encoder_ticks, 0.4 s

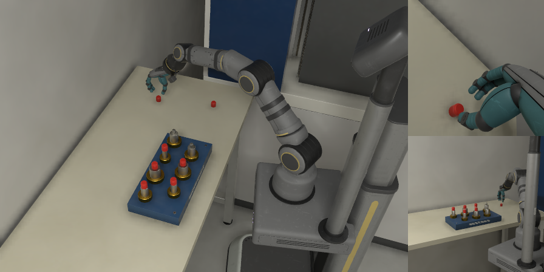R joints 35 39 -3 68 22 39 -33, 562 -320 49, 0 0 -100, 95 -30 0, 31, tips 13 18 104, 20 61 105, 5 61 105. Torso joints 416. Base. Camera 254 1010 1118, 7 -72 -69, -99 -12 2
2451,2497,2016,2823,2298,2493,1677,31,13,18,104,20,61,105,5,61,105,416,0,0,2048

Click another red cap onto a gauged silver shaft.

2451,2507,2022,2851,2302,2452,1665,31,13,18,104,20,61,105,5,61,105,416,0,0,2048
